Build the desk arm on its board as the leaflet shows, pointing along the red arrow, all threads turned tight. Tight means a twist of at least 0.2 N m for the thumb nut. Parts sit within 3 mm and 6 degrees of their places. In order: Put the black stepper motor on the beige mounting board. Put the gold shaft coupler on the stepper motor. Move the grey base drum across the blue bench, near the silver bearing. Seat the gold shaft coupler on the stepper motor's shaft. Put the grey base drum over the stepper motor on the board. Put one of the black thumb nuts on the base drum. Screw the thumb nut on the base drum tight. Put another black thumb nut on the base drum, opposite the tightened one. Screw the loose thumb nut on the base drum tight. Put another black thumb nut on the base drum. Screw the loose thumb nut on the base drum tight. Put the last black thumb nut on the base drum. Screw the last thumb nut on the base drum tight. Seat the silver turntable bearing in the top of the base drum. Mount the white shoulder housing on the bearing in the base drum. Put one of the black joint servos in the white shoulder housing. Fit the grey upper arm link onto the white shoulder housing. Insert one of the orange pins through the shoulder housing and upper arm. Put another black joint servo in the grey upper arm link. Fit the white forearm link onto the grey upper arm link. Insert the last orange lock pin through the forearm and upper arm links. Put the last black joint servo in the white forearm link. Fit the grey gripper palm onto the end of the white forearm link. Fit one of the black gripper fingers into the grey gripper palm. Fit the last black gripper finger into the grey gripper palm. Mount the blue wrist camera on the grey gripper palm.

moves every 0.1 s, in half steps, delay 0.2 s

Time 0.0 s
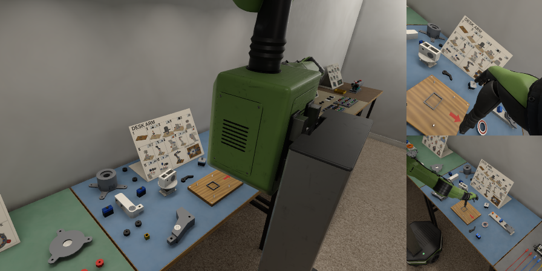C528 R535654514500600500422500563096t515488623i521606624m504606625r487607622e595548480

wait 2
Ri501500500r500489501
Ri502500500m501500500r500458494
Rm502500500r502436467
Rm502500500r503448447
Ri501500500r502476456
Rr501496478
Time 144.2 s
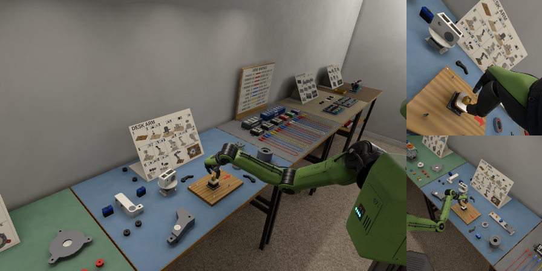C528 R519683499520596519431500573018t515524624i515570625m506543574r490540566e596657457

hold
hold
hold
R500502502
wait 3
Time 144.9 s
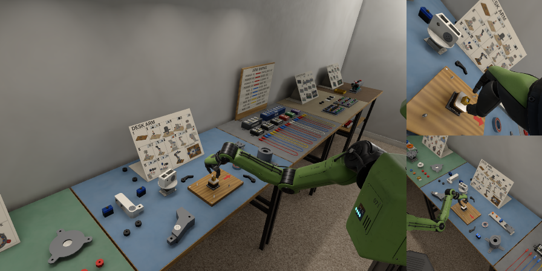C528 R519682499520596519432500573018t515524624i515570625m506543574r490540566e596657457

Rt500500501i500501501m500500501
Rt500492502i501510502m500501512
Rt500479502i503522502m499513534
Rt500470499i506529499m498544547
Rt500472497i505523498m498558538
Ri506514497m501545517
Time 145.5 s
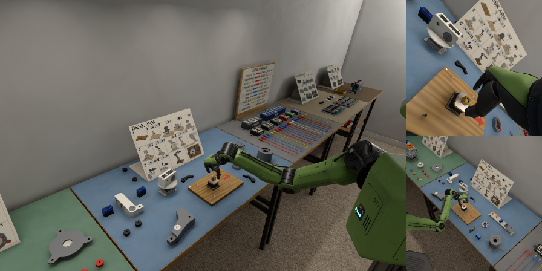C528 R519682499520596519432500573041t515511626i517586628m505548598r490540566e596657457

Rm502525502
Rm502511499
Rm501506500
hold
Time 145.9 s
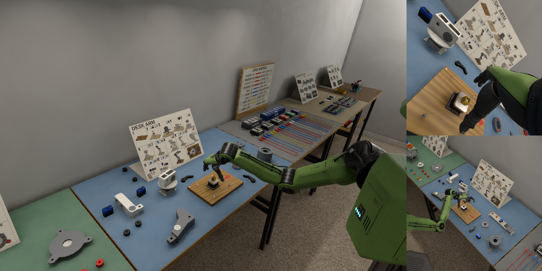C528 R519682499520596519432500573096t515488623i523604625m506602625r490540566e596657457

R496492504498504504500
R485482511495514508500
R475472516493522514500
R467468520491526517500
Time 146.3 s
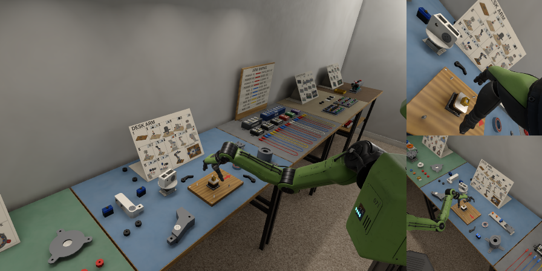C528 R518681500519597518433499575096t515488623i524604625m506606626r490540566e595656458

R464468522489528517500
R466468522489528517500
R469468520489526517500
R473472518489524515500
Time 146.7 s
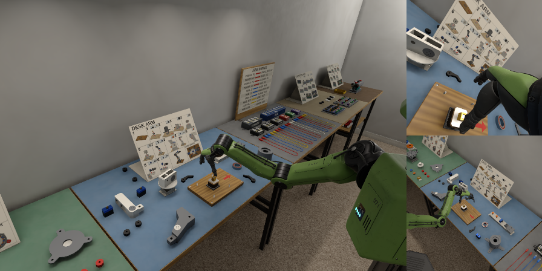C528 R512676503511599509446498584096t515488623i524604625m506606626r490540566e588652458

R479478513491518511500
hold
R498496500500502502500
R502500500
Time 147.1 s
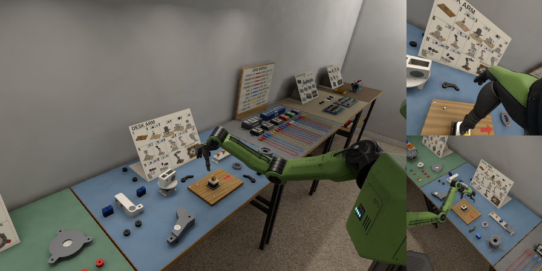C528 R506670507501600500462500592096t515488623i524604625m506606626r490540566e581646459

hold
hold
B500500499
B502500493
B506500483
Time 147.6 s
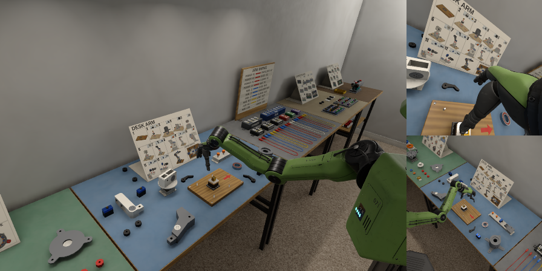C528 R506670507501600500462500593096t515488623i524604625m506606626r490540566e581646459

B510500469
R500502502 B514499456
R500502502500502500500 B517499445
R502500502 B520499436
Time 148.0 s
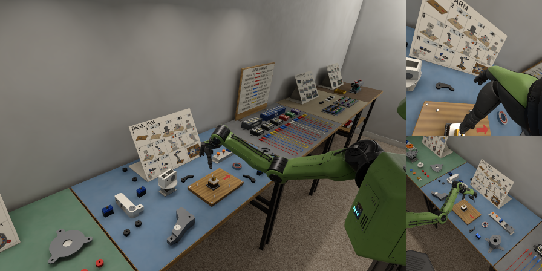C528 R510670512501600500466500594096t515488623i524604625m506606626r490540566e584646462

B522499429
B524498422
R500500500 B525498419
R502500502 B526498419
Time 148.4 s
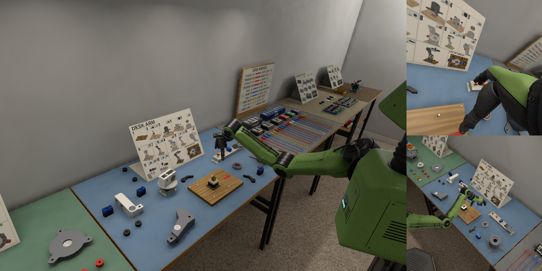C528 R531670534501600500484500599096t515488623i524604625m506606626r490540566e594646471

B525498421
B524498423
B522498429
B520499438
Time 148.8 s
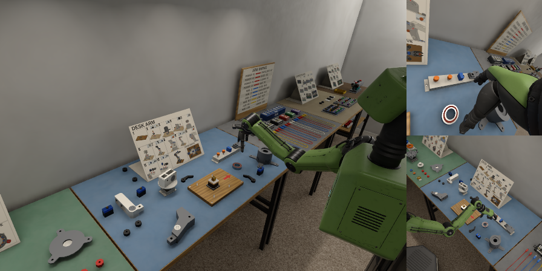C528 R564670557501600500507500600096t515488623i524604625m506606626r490540566e611646481

B517499447
R498498498 B514499457
R498498498 B510499469
R498498498 B506500482
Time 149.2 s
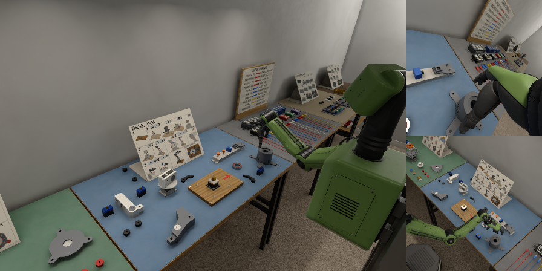C528 R593670569501600500525500597096t515488623i524604625m506606626r490540566e625646485

hold
R498498498
R498500498
hold
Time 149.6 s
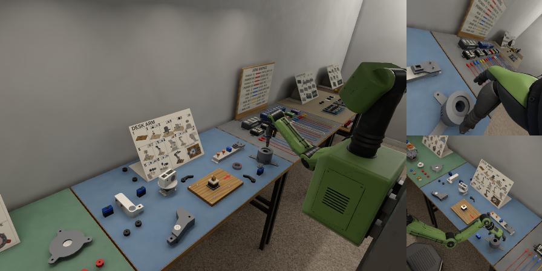C528 R603670571500600500531500595096t515488623i524604625m506606626r490540566e630646486

R500500500500500500500
hold
hold
R498530498500498500500
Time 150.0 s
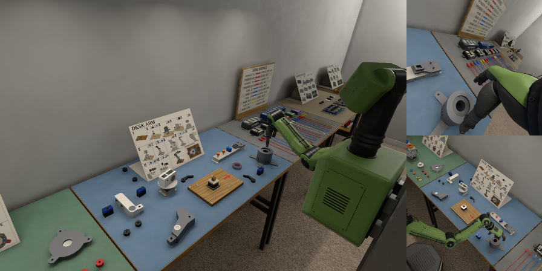C528 R602670571500600500531500595096t515488623i524604625m506606626r490540566e630646486

R496558498500496500500
R496578498500494500500
R498570502
R498560500502496500500
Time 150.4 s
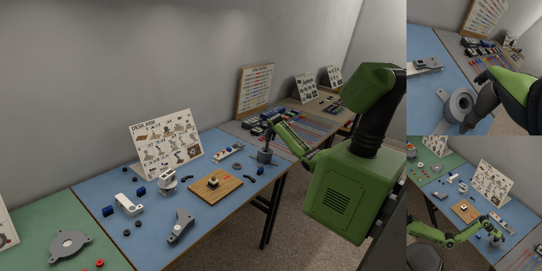C528 R602678571500600500529500596096t515488623i524604625m506606626r490540566e630648485

R500542500502496500500
R500522498
R500506500500500500500
hold
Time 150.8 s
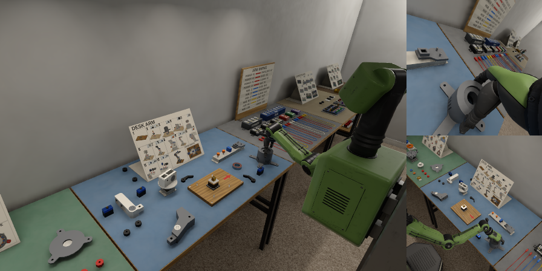C528 R602688571500600500526500596096t515488623i524604625m506606626r490540566e630651482

Ri500502500
hold
hold
hold
Rt500504501i500492501m500496499
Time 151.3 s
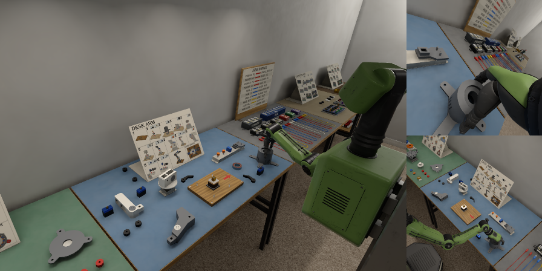C528 R602689571500600500526500596096t515488623i524605624m506606626r490540566e630651482

Ri500490502m500495500
Rt500504501i500491501m500495500
Rt500507500i500494500m500494500
Ri500499500
Rt500501500i500501500m500495500
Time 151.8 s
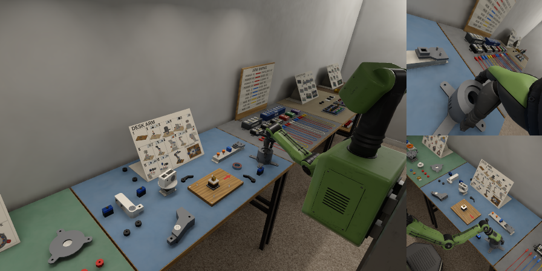C528 R602689571500600500526500596093t515492624i524597625m506602625r490540566e630651482

Rm500495500
Rm500495500
Rt500511501i500495501m500497500
Rt501526501i499488501m500492500r500501498
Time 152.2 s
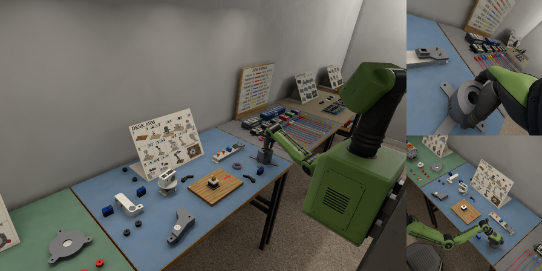C528 R602689571500600500526500596088t515493624i524597625m506596625r490540566e630651482

Rt501539499i499482501m500485499r500500497
Rt501538498i499480501m500481499
Rt501538498i499479501m500480499r500500497
Rm500480498r500500497
hold
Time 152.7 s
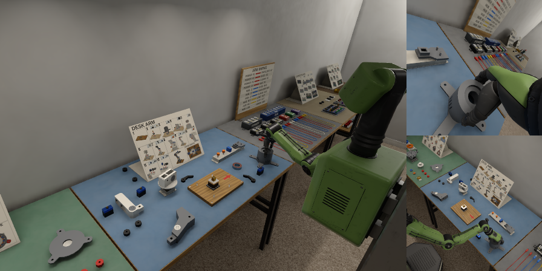C528 R602689571500600500526500596082t515499624i524596625m506596625r490540563e630651482

Rr500500497
hold
hold
Rt502538497r500501498
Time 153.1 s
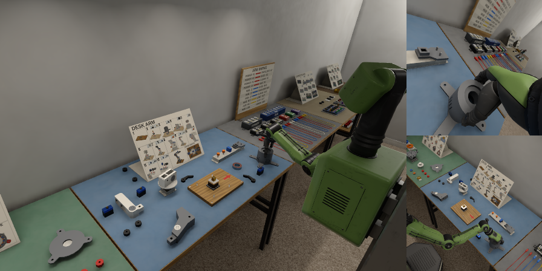C528 R602689571500600500526500596082t515498624i524595625m506595625r490540559e630651482

hold
R496498498
Rr500501499
R498498500
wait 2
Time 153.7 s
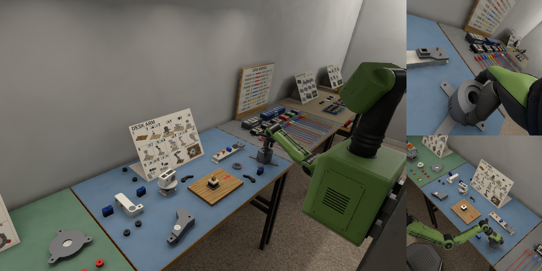C528 R602689571500600500526500596082t515499624i524595625m506595625r490542556e630651482

R500480498500502500500
R502460496500504500500
R513438491500510498500
R523426482500514498500
R530416472500518498500
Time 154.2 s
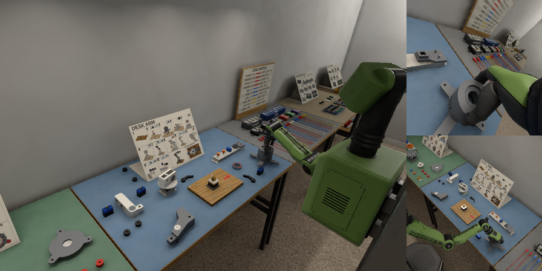C528 R602686571500600500528500596082t515499624i524595625m506595625r490542556e631651482

R532416466500520498500
R530424466500518498500
R524440468500514498500
R513466479500508498500
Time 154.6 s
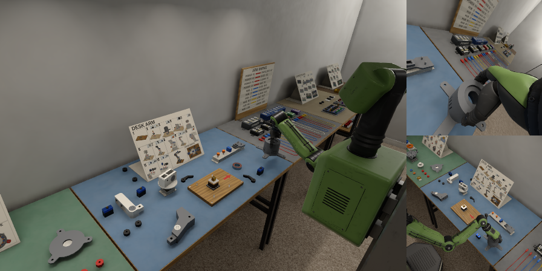C528 R608668565502600501540499591082t515499624i524595625m506595625r490542556e635648484

hold
hold
hold
R500498500 B500500501
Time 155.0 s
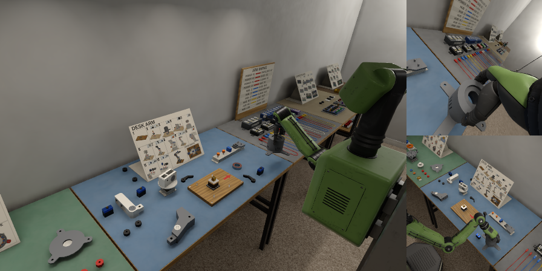C528 R611662561503600501545498589082t515499624i524595625m506595625r490542556e638647485

B498500506
B494500517
B489500530
R498496498 B485499543
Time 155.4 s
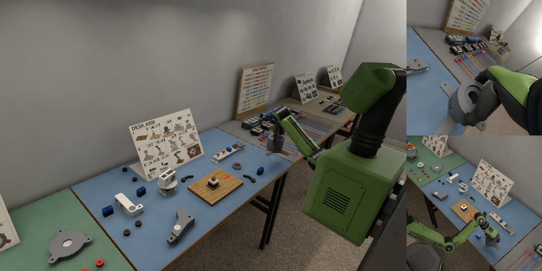C528 R609662561503600501544498590082t515499624i524595625m506595625r490542556e637647485

B481499554
R496496498 B477499564
R498498498500500500500 B474498571
B473498577
